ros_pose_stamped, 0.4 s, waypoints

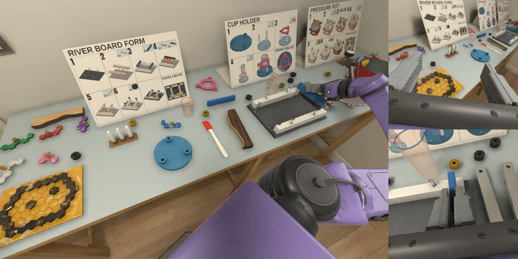R 233 -814 94, 78 -24 -57, -30 -95 0, 11. L 411 342 295, 41 -89 -20, -91 -41 -2, 94. Base. Head -40 52. Camera 108 -49 546, 48 -40 -78, -64 -77 0
right_pose: {position: {x: 0.2332, y: -0.8137, z: 0.0941}, orientation: {x: 0.876, y: -0.134, z: 0.459, w: 0.069}}
right_gripper: {position: 0.0108}
left_pose: {position: {x: 0.4110, y: 0.3416, z: 0.2949}, orientation: {x: 0.649, y: -0.425, z: 0.535, w: 0.335}}
left_gripper: {position: 0.0940}
base: {forward: 0.0000, left: 0.0000, turn_left: 0.000}
head: {pan: -0.699, tilt: 0.900}

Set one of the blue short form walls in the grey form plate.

right_pose: {position: {x: 0.2311, y: -0.8130, z: 0.0815}, orientation: {x: 0.876, y: -0.134, z: 0.458, w: 0.069}}
right_gripper: {position: 0.0003}
left_pose: {position: {x: 0.4110, y: 0.3416, z: 0.2942}, orientation: {x: 0.648, y: -0.425, z: 0.535, w: 0.336}}
head: {pan: -0.696, tilt: 0.900}
